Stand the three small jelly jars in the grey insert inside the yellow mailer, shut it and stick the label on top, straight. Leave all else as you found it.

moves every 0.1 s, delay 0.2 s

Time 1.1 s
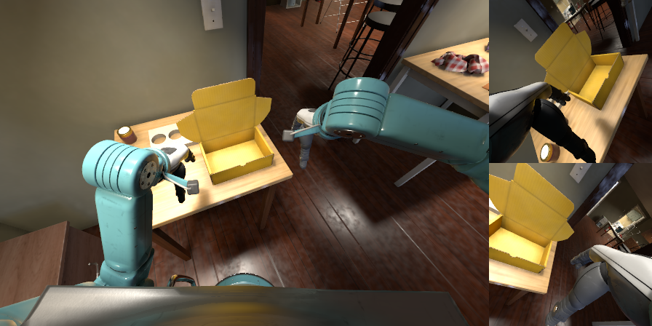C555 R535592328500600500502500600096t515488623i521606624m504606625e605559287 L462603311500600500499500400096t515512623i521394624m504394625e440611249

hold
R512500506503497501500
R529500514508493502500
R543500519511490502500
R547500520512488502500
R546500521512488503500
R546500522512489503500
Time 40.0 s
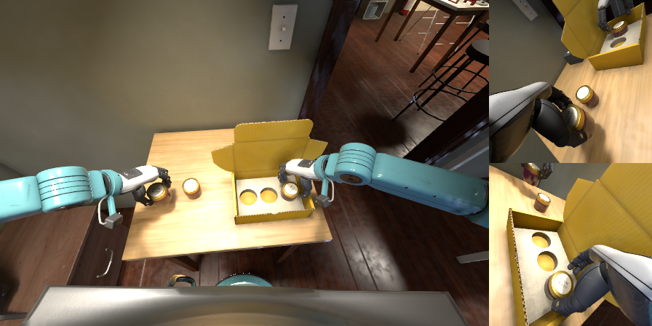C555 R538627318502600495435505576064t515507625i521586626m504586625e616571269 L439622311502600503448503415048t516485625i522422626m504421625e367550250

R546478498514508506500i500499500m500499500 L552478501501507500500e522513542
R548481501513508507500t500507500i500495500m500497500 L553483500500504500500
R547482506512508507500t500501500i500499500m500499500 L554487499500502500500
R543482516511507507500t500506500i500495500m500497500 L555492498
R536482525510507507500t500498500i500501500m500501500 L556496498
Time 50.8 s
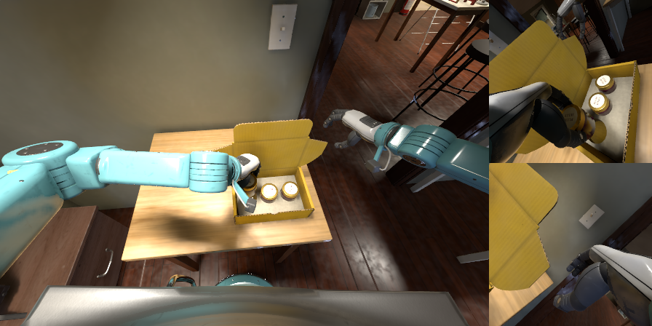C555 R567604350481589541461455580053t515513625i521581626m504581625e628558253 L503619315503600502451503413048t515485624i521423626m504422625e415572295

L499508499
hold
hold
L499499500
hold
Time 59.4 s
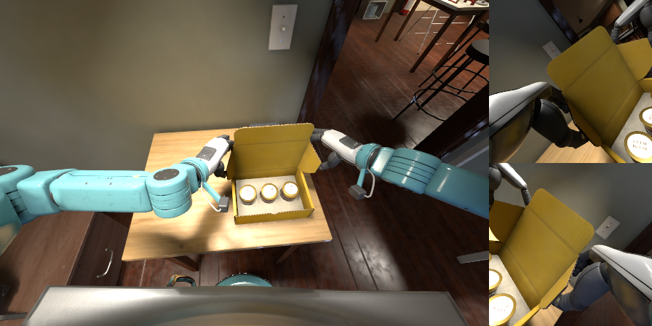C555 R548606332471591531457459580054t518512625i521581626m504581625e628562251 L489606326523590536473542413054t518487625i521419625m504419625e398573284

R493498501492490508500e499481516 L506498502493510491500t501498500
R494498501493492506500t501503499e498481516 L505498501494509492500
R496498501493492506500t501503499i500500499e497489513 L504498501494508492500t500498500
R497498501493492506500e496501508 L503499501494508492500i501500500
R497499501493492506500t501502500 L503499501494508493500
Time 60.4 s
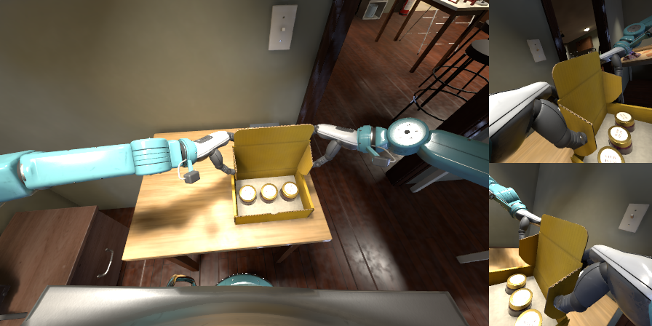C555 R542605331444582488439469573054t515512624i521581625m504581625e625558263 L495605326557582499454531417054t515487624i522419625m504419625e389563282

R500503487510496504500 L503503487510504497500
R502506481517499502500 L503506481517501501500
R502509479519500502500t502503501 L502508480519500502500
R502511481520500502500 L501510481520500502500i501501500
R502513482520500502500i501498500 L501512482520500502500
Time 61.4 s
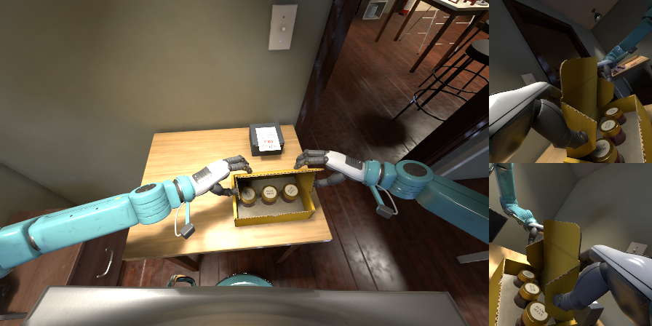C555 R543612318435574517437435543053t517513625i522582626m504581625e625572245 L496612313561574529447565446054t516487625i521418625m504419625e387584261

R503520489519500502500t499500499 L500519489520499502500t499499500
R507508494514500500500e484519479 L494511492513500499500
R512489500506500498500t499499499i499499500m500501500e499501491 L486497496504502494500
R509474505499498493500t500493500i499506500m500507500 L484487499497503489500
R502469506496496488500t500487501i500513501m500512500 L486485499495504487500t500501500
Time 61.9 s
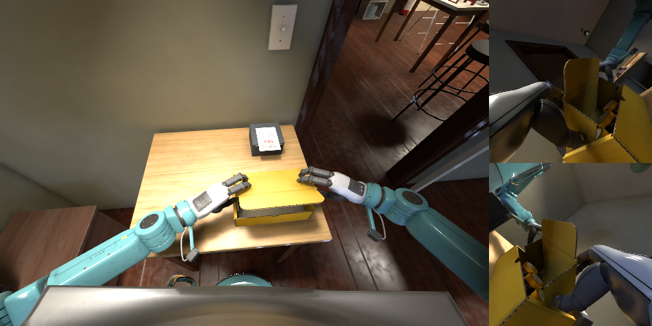C555 R545618314433564538439424521053t515513624i522580625m504581625e616588229 L495618308561563549447578467054t515487625i521419626m504419625e395599237

R496466506495495485500t500483501i500517501m500516500 L489484498495505486500
R494466504494494483500t500484500i500515501m500517500 L491485497495505485500
R495466504494494483500t500489499 L492484497494505485500i500499500
R495466504494495483500i500506499 L492484497494505485500e505503493
R494467503494495484500 L491484498495505485500
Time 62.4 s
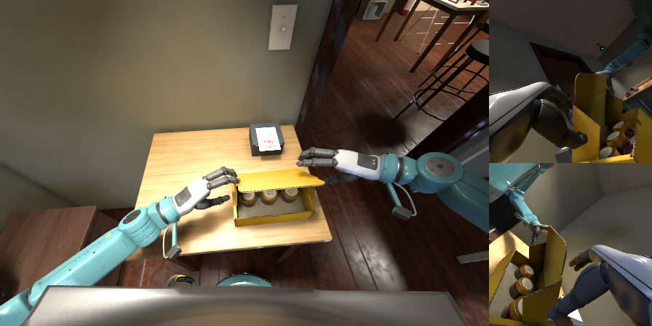C555 R546602316449581528421443521093t515493625i521600626m504601626e627571239 L489610307578549538464586463053t515487625i521420625m504419625e395598230

R493468502494495483500 L492485497495505485500
R490470500494495483500 L495490498496504489500
R486472497494495483500 L498495499
R484475494494495484500
R482477492494495483500
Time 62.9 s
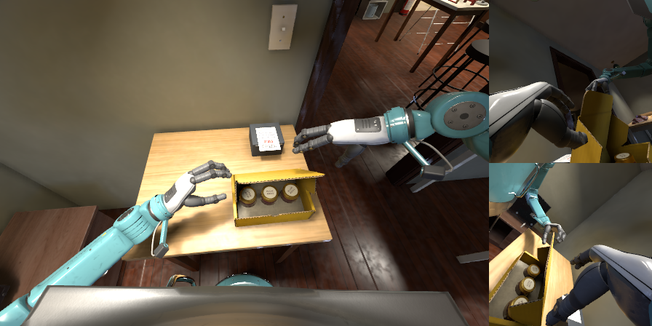C555 R543586316474595515406472517096t515490624i521604625m504604625e627561255 L486602305590533527481589458054t515487625i521419625m504419625e396600227

R478483492494495483500
R473489492494494483500
R468496493494494483500
R465501493495495483500
R473503495497496488500
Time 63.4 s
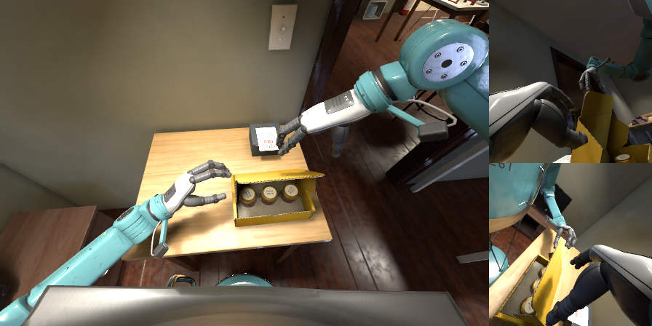C555 R532577312504600503400503509096t515490624i521604625m504604625e614558278 L486602305590533527481589458054t515487625i521419625m504419625e396600227

R487502497
hold
R501500500500500500500
hold
hold
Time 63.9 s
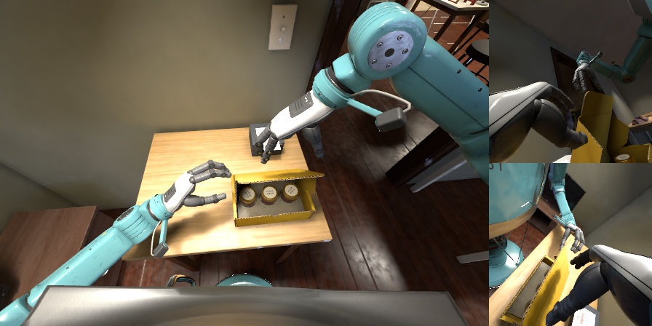C555 R524578310518598500402518504096t515490624i521604625m504604625e601555291 L486602305590533527481589458054t515487625i521419625m504419625e396600227

R500513492499500501500
R500524483
R498525478
R495519479 L502500500
R494514483 L515500498
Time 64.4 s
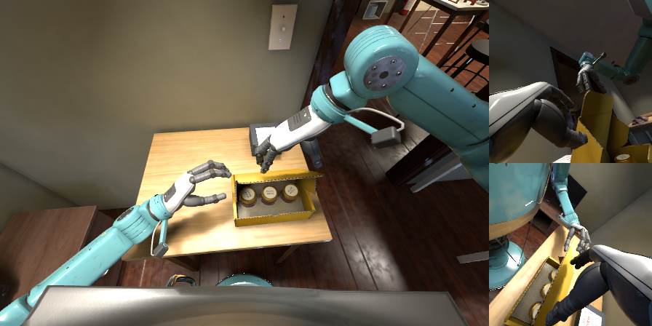C555 R524584305517598499402517504096t515490624i521604625m504604625e602558289 L486602305590533527481589458054t515487625i521419625m504419625e396600227

R496510487500499500500 L528500496500499500500
R497507491 L532498498
R497506493 L527497502
R497505495 L516497504
R498505495 L507497504
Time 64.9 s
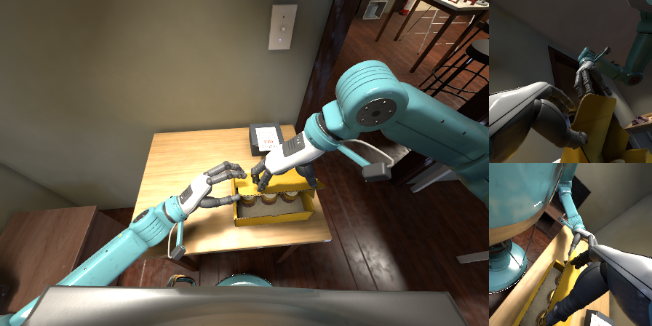C555 R522590298517599499402517504096t515490624i520604625m504604625e603562287 L497602304590532528481589458054t515487625i521419625m504419625e401603229

R498508493i501501500 L502497503
R498512489e503504496
R499515487
R500516488i502501500
R501518488
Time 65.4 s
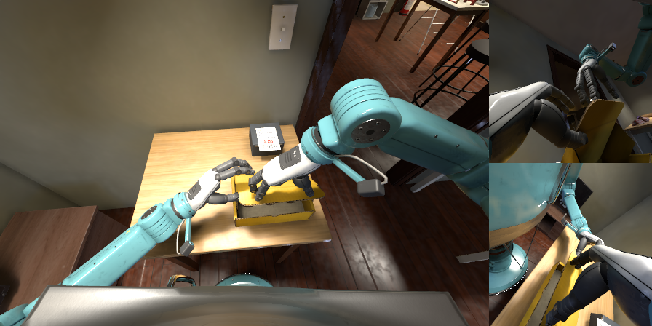C555 R521595294517599499402517504096t515490624i520603625m504604625e603564286 L500601306590533528481589458055t516489625i521419625m504419625e404604232

R501519489i503502499 Lt498495499
R500520491 L500499500t498493499
R500521493 L500500500t497491499
R501523496i500501500m502501500 L499499500t498488500
R501523499i499500501 L499498499t498486500
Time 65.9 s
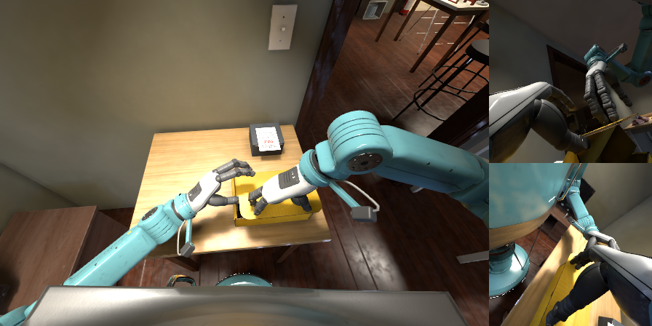C555 R520603290516599500401516504096t515490624i522604624m503603625e605569282 L500602305590533528481589458061t516495624i521419625m504419625e404604231

R501520501m503501501 L499497499t500485500
R501513503499500498500m502501501 Lt503484500
R502495503i499500500 Lt505485500
R502478502m499501501 L497497498t507485500
R502468502500501499500 L483499496
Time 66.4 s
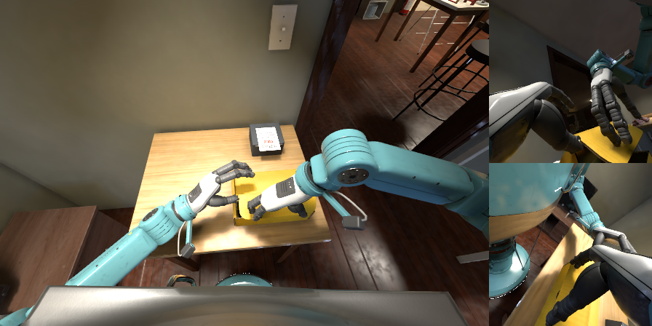C555 R520610289515599499401515503096t515490624i522604625m506604625e606572278 L500602305590532528481589458057t510490624i521419625m504419625e405605230

R502465504501502500500 L468502494t507492500
R506463509502506504500m497500500 L462503496499500502500t505497500
R508464514502509509500m498499500 L466504500499501503500t501505501
R506473517503512513500 L482504512499504508500t498509501
R500483519503513514500 L497505524499507514500t498509500
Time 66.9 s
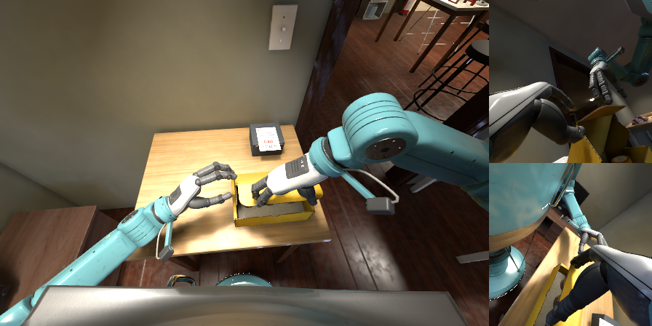C555 R522593292511599500401511509096t515490624i521604625m504605626e607565282 L488602303590533528480589458044t518477624i521419625m504419625e398600227

R493491520504513514500 L505504532499508517500t498506500
R489495520504513514500 L506504533498507518500
R488497518504513514500 L506504532498507518500
R488498518504513514500 L507505531499508518500
R488499519504512514500 L509507531499508518500e504469555
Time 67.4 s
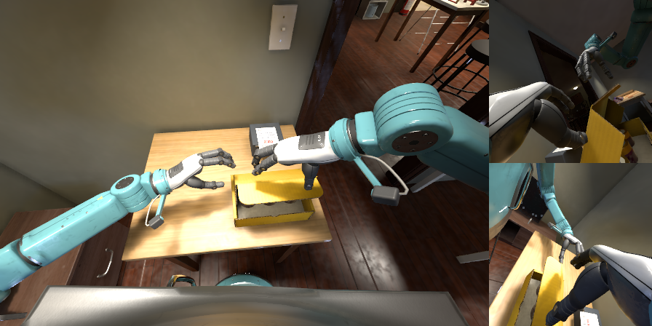C555 R519586302487599507406486531096t515490624i521604625m504605625e614565275 L487605316581556516453579460054t515487625i521419625m504419625e387589248

R488499517504511513500 L513509530499508518500
R493499511503508508500 L520515526498508518500
L527520522498508518500
L531524520499508518500
L532526520499507518500
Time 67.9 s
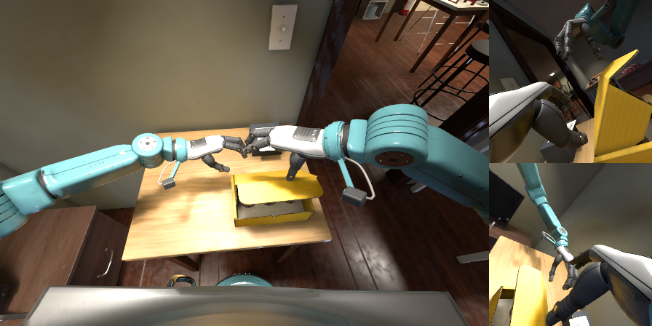C555 R513585310470594516418466546096t515490624i521604625m504605625e613572271 L494612330561579504426559467054t515488625i521419625m504419625e391574276

L532527519499507518500
L532528516499508518500
R500500500500500501500 L527530509499508517500
L521530502500506515500
L512520499500503509500
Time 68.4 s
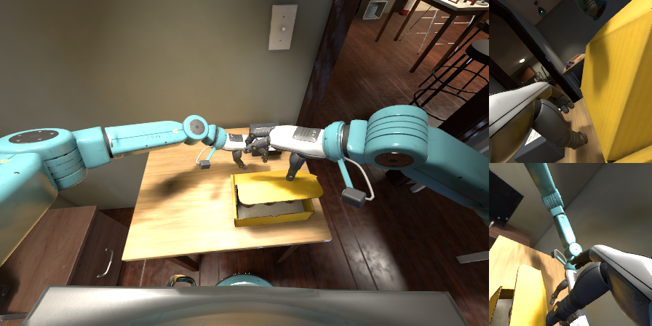C555 R513585310470594516418466546096t515490624i521604625m504605625e613572271 L509627339533594495407531479054t515488625i521419625m504419625e414566297

L504507500
hold
hold
hold
R501513488500499499500 L501500495
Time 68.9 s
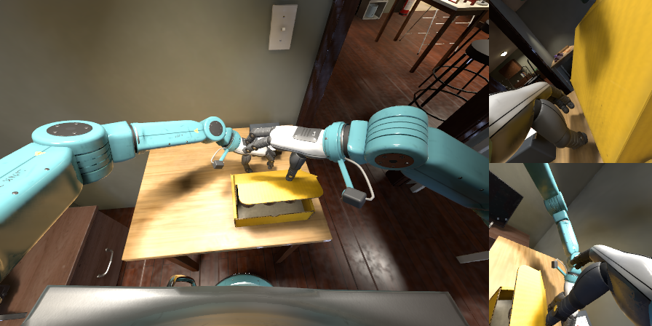C555 R513585310469594516418465546096t515490624i521604625m504605625e613572271 L513634339522597493404521482054t515488625i521419625m504419625e426565301

R502527476 L502500490
R503534472 L502500489
R503535477 L501500492
R502533485 L500500496
R501529492 L500500497
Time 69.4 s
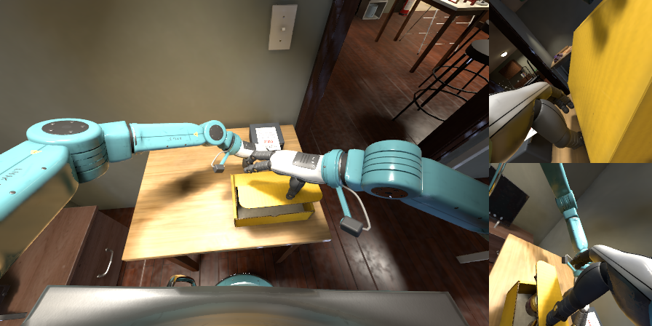C555 R514596301470594516418466545096t514490624i521604625m504605625e615576264 L513634336522597493404521482054t515488625i521419625m504419625e425564301

R501526498
R500524502500500499500
R498523507499500497500
R497521511498500495500
R497518513498500495500
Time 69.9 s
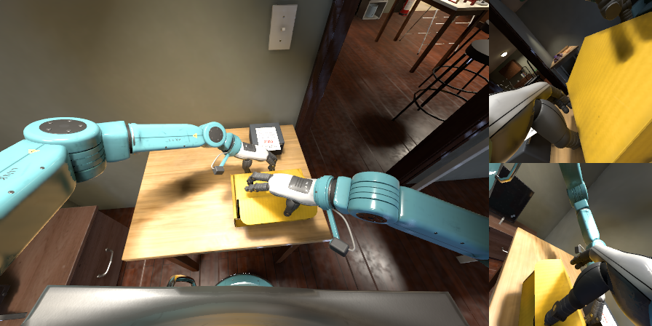C555 R514610299471594515417467546096t517489623i521604625m504605625e616581256 L513634335522597493404521482054t515487625i521419625m504419625e424563301

R497515514498500496500t496502501
R498512514498500496500t495504501
R498509512498499496500t494505501 Lt502501500
R499509506500499498500t493505501 Li500499500
R500510500502499501500t492505501 Lt502501499
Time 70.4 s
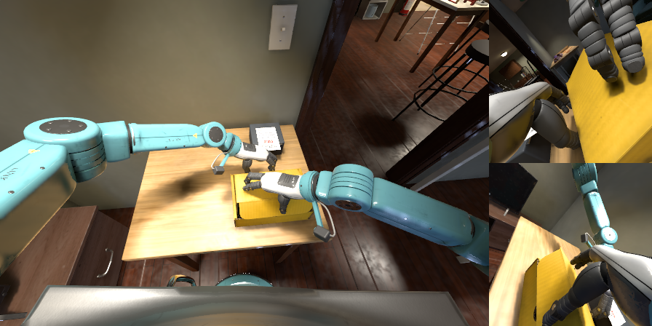C555 R513618304480597511415477547096t519487623i521604625m504605625e611584261 L513634335522597493404521482054t514487625i521419625m504419625e424563301

R502511495502500503500
R502509492501500501500t493505501
R500506493497499494500t494505501
R497505494493499487500i501498501
R497507494492499487500i502496502
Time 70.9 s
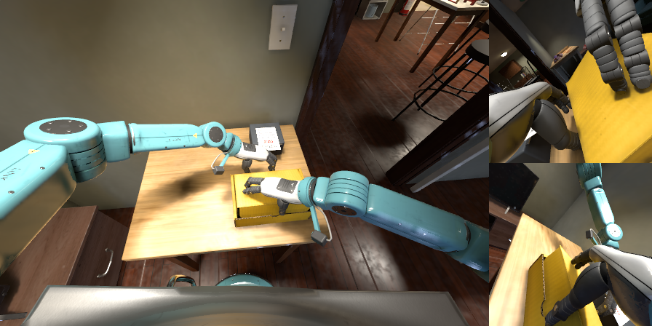C555 R514622303480597511415477547096t514490624i520607624m504605625e611585259 L513634335522597493404521482054t515488624i521419625m504419625e424563301

R498509493494499490500t498502500i502496502m501499500 Lt502500501
R499507494497499494500t499501500i502496501
Rt501499500m502498500 Li501500500
Rt504497499m502498500
Rt504497500
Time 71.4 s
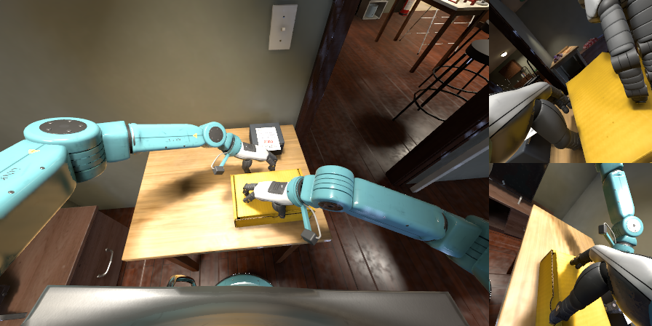C555 R513625300496600503413495548096t511493624i521602625m503606625e605587265 L513634335522597493404521482055t515488624i521419625m504419625e424563301

Ri501502500m501498501
R501502499499500499500 L500497501
R500505498498500498500i500502499 L499486505
R500508498498500497500 L497474509
R500507498498500497500i500501500 L491473508t499500500
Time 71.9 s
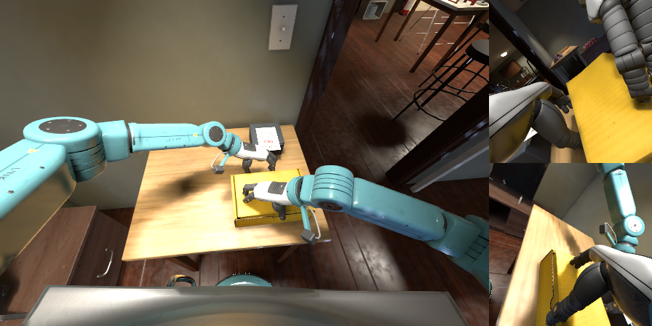C555 R513625300497600502413496548096t515490624i522603625m505606625e604587265 L513633335522597493404521482055t516488625i522419625m504419625e424563301

R500506499i500501500m500497501 L483478502t499497500i499503500m500504500
R500504500499500498500m500496500 L469488495t499491500i499509500m500509500
R500501500e500497504 L460495490t499488500i500512500m500512500
R501492502500501500500 L455498488t500489500i500512500m500512500
R502483504501502501500m500496501 L460498488t500489500i500513500m500513500e463501482
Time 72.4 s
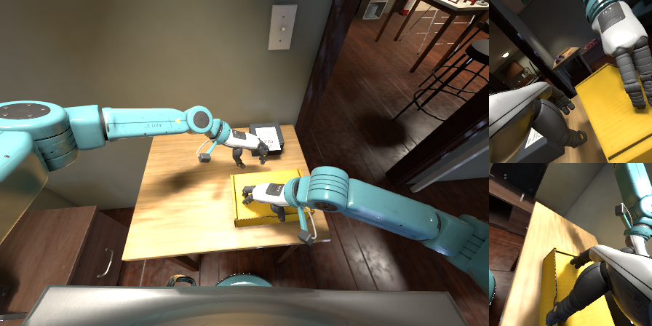C555 R513627300500600501412499548096t515490624i522604625m504606625e603588266 L503622336522597494404521482044t515483625i521424626m504425626e416555302

R501485503m500500501 L476499492t500490500i500506500m500506500e476511484
Rm500502500 Lt500496500i500506500m500505500e491521488
Lt500496500e498525490
Lt500498499i500503499m500503499e500526489
Lt500492498i500506498m500504499e502527489
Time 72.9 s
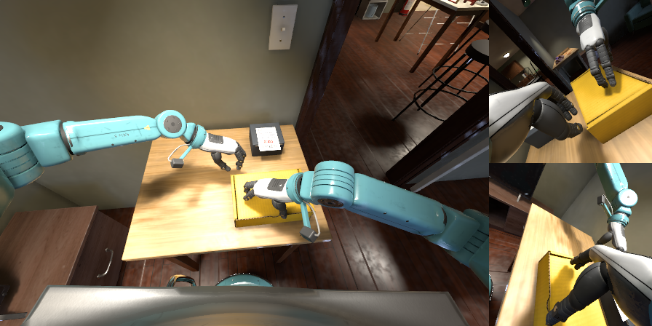C555 R514622300499600502413498550096t515490624i522604625m504603626e604586267 L490622332523597493404521482017t515470625i521438626m504438626e401559294

L500500500t500498500i500501500m500501500e504528488
Le506528488
Li500497501e508527487
Lm500499500e511528487
Le513528487
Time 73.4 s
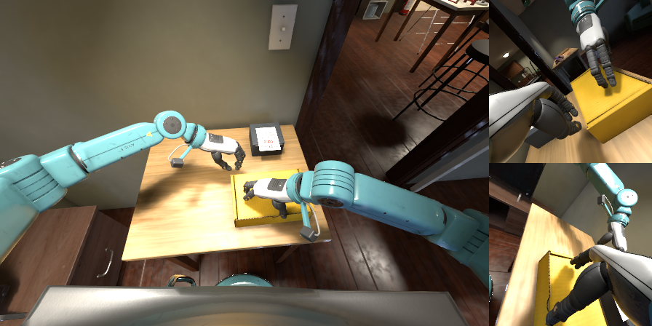C555 R514622300499600502413498550096t515490624i522604625m504604625e604586267 L490622332523597493404521482011t515466624i521441625m504440625e402573288

Le516527487
Le519526486
L500500500e522525486
Le524524487
Le527522488
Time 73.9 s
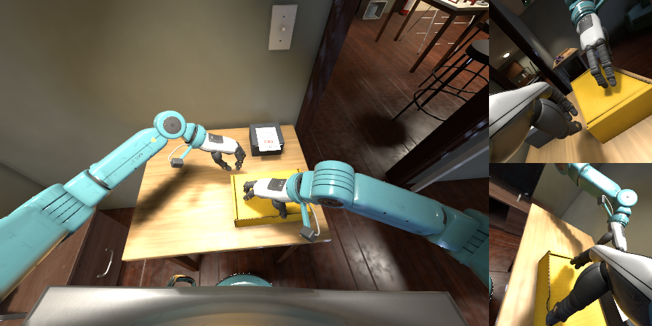C555 R514622300499600502413498550096t515490624i522604625m504604625e604586267 L490622332523597493404521482012t515467625i521439625m504440625e410587281

R501499505503503501500t500508501i499495501m500494500 L491500497e516517487
R504496513507508504500t500514501i499489501m500489500 L476499491501500501500e494509485
R505494518510511506500t500513500i500488500m500488500 L468498486501501503500
R505493520511512507500t500510500i500490499m500488500 L472497482501501505500
R505494520511513508500t500510500i500491500m500488500 L483496480501501507500
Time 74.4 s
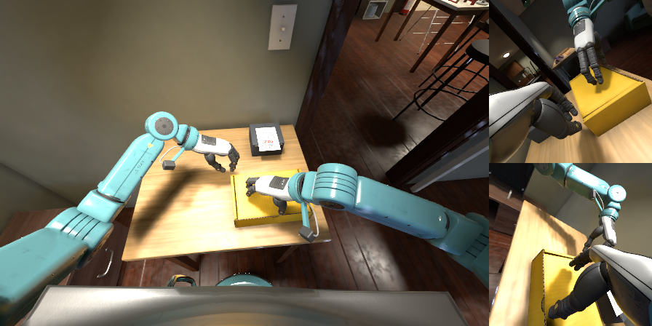C555 R514622304496600508417492556081t515500625i521595626m504596625e604586266 L484621330522597494404520482012t515467625i521439625m504440625e417597273

R505495521511513508500t500514500i500488500m500488500 L493496477501502509500
R505495520511512508500t500512500i500488500m500488500 L501496475501503511500
R504494520511512508500t500510500i500489500m500488500 L507496474501503512500
R504494521511512508500t500509500i500488500m500488500 L510495474502503513500
R503494521511512508500t500499500i500499500m500499500 L511496473502503513500
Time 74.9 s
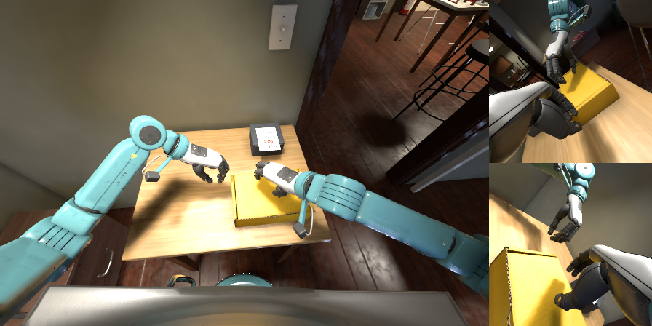C555 R517618316486595529434469569046t515517625i521578625m504578625e606590258 L478620319506600496401506486012t515467625i521439625m504440625e409596268

R502494522511512508500t500505499i500495499m500498499 L508497479502502510500
R502495523511512508500t500503500i500496500m500497500 L504498490501501505500
R502497524511512508500
R502499525512513508500t500501500i500499500m499500500 L500500500
R503502527512513507500t501509498i500495499m500497499e472519485
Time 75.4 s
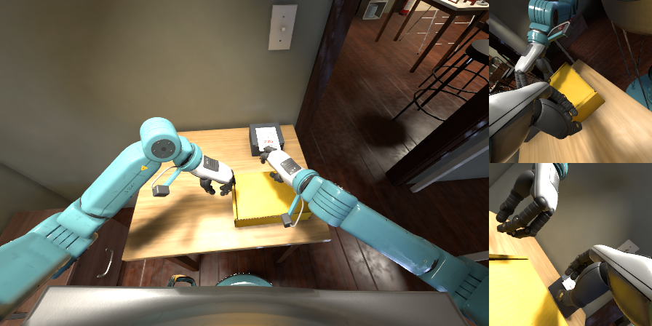C555 R518615328481585550456447573030t515524624i521569625m504569625e600598250 L481618309490599499401490489012t515467625i521439625m504440625e410596270

R505506529511513507500t500502500i500499500m500499500
R506510532510513507500
R508515534509515506500
R507518532506514504500i500501500
R505520526502512503500e465507503
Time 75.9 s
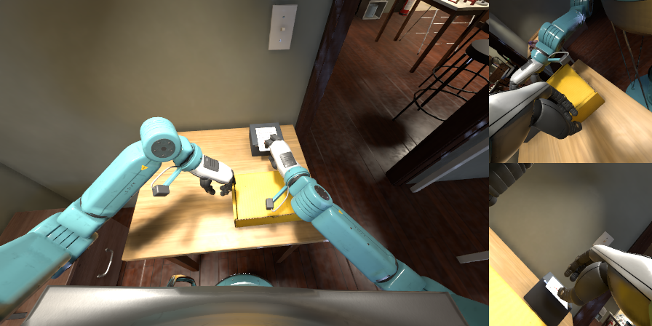C555 R520617344485571569481430568025t515527624i521566625m504567625e585608242 L481618309490599499401490489012t515467625i521439625m504440625e410596270

R503516517500508502500e480502507
Re492501504
hold
hold
hold
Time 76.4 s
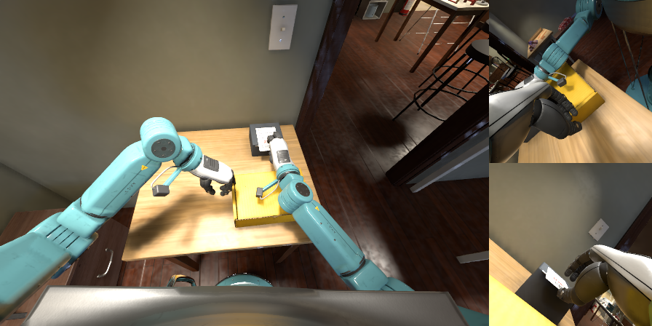C555 R523624354493568573494427568026t515527625i521567625m504567625e570611242 L481618309490599499401490489012t515467625i521439625m504440625e410596270

R500509501e502499503
R499515503e504498507
R499513511e504496516
R499505518t500503500i500497500m500497500e504494522
R499500513t500504499i500498500m500499500e503495516
R500498504t500503500m500498500e503498506
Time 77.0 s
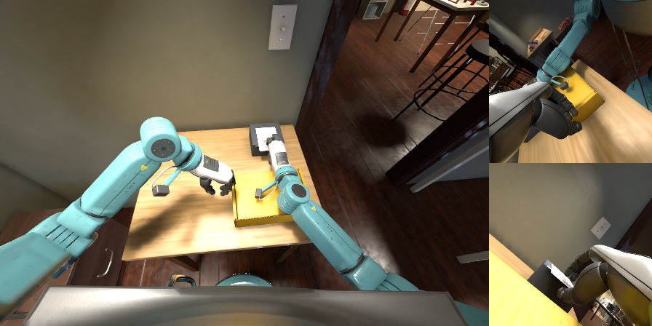C555 R522628356493568573494427568026t515527625i521567625m504567625e571611245 L481618309490600499401490489012t515467625i521439625m504440625e410596270

R500497498t500501500
R500496497t500504499i500497499m500498499
R500497497t500501500i500498500m500498500
R501498498t500501500i500499500m500499500
Rt500505499i500497500m500499500
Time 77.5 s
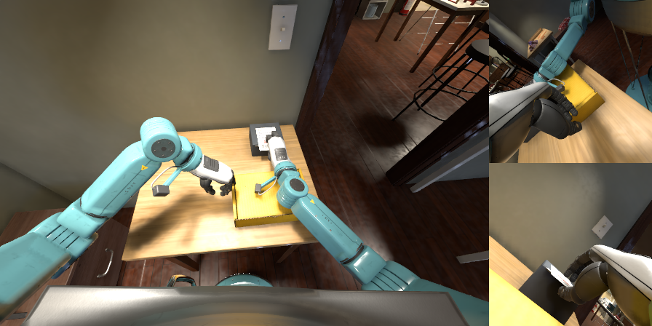C555 R522627358493568573494427568019t515530624i521565625m504565625e572609249 L481618309490600499401490489012t515467625i521439625m504440625e410596270

Rt500499500i500499500
R500500500t500503499i500498499m500498499
Rt500499501i500499500m500498500
Rt500502501i500497501m500496501
Rt500502501i500498501
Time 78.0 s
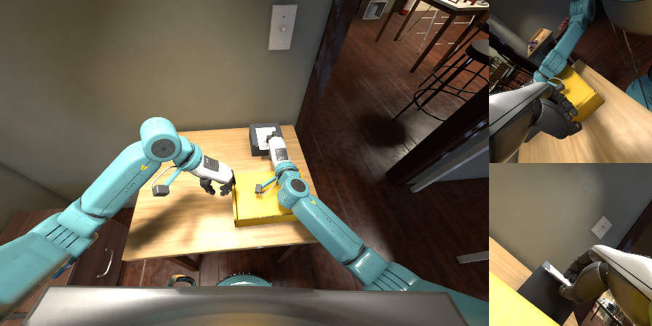C555 R522627358493568573494427568014t515533624i521562625m504563625e573609249 L481618309490600499401490489012t515467625i521439625m504440625e410596270

Rt500504500i500495500m500495500
Rt500505500i500494500m500494500
Rt500505500i500494500m500494500
Rt500505500i500494500m500495500
R500499500t500501499i500498499m500499499
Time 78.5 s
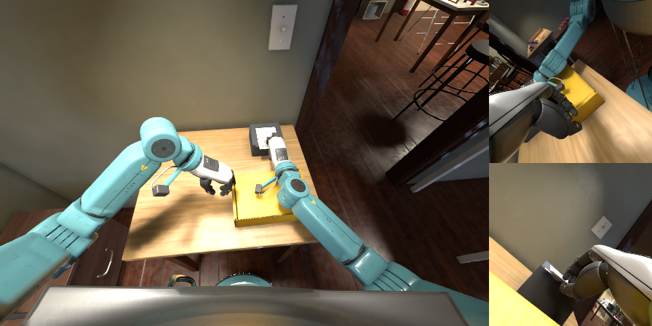C555 R522627358493568573494427568005t516537624i521557626m504557625e573609249 L481618309490600499401490489012t515467625i521439625m504440625e410596270

R500495500502500500500t500506498i500495498m500498498
R500490499504500500500t501511496i499492497m500496498
R500483496506500500500t501513495i499491496m500496498
R500478494508500501500
R501476493510500501500m500496498
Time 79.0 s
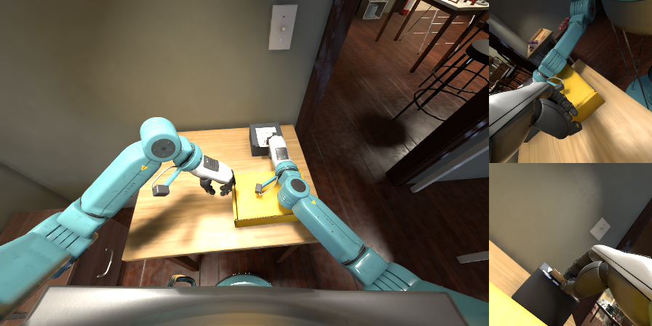C555 R522625358493566575494425566000t516540624i521553626m504554625e573610248 L481618309490600499401490489012t515467625i521439625m504440625e410596270

R501474492510500501500
R500469490512500501500t501510497e504501492
R501466489513500501500e506500493
R501477492509500501500
R500491497
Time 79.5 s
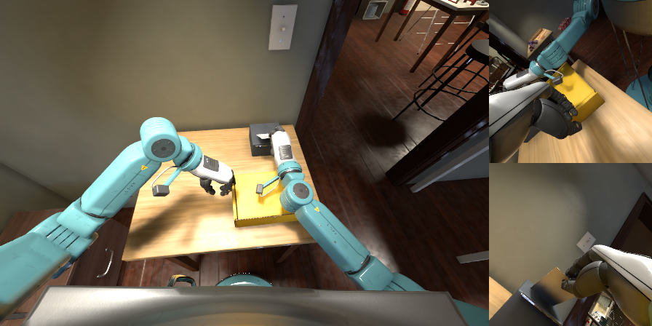C555 R523611354492552585495415552000t515542623i521552625m504553625e574610244 L481618309490600499401490489012t515467625i521439625m504440625e410596270

hold
hold
Re495502497
Re485505490
Re477506485
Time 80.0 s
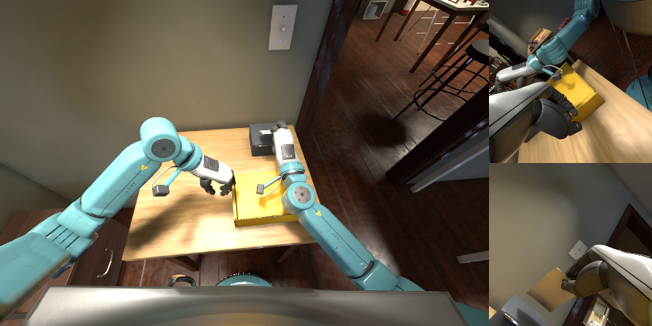C555 R523605352492546589495411545000t515542624i521552625m504553625e574610242 L481618309490600499401490489012t515467625i521439625m504440625e410596270

Re473505484
R501500497500497500500e487502487
R503501492500490500500e515499492
R505500488500485499500
R506501486500482499500
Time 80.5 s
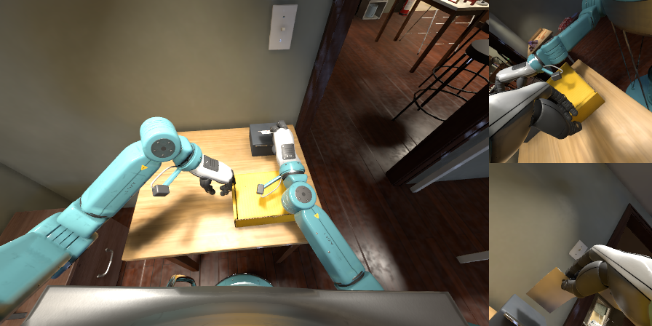C555 R523605352490546588495411545000t515542624i521552625m504553625e566613236 L481618309490600499401490489012t515467625i521439625m504440625e411596270

R505500486500482500500
R505500486499481500500
R505500487499482500500
R505501487499482499500e497501489
R504502486500482499500e500500494
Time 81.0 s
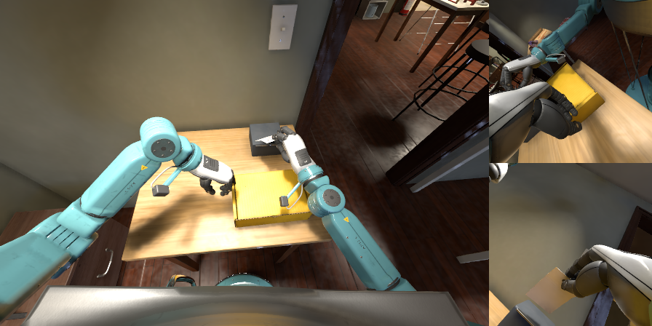C555 R524605345465546581480411542000t515542624i521552625m504553625e581610233 L481618309490600499401490489012t515467625i521439625m504440625e410596270

R504501486500481500500
R505500487499482500500
R505501488499482499500
R504501487500482499500
R504500487500481500500
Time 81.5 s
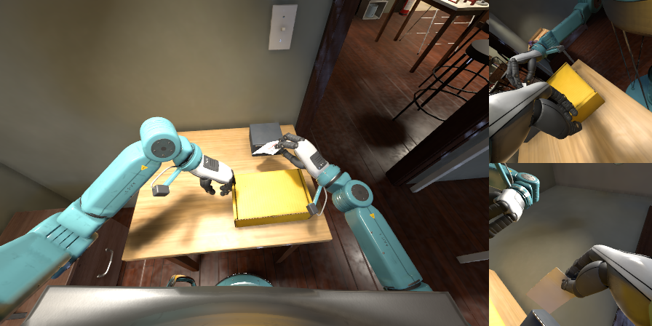C555 R526605337441547565467412534000t515542624i521552625m504553625e585609232 L481618309490600499401490489012t515467625i521439625m504440625e410596270

R504500488499481500500
R504500488499482500500
R503501487499482499500
R503501487499482499500
R503501488499482499500
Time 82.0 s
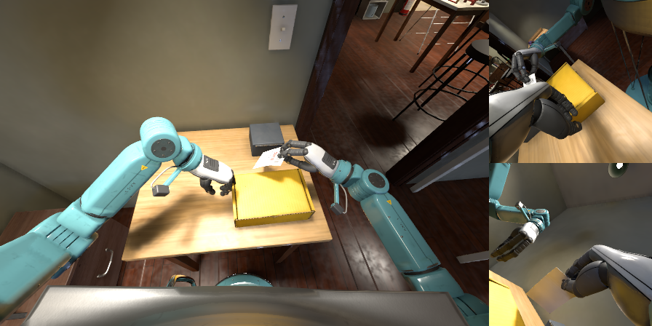C555 R527605329423548542457412522000t515542624i521552625m504553625e592605238 L481618309490600499401490489012t515467625i521439625m504440625e410596270

R503501488500482500500
R503500488500481500500m501495498
R503500488499481499500
R503500488499482499500 L504500501
R502501488499482499500e496495520 L513501502
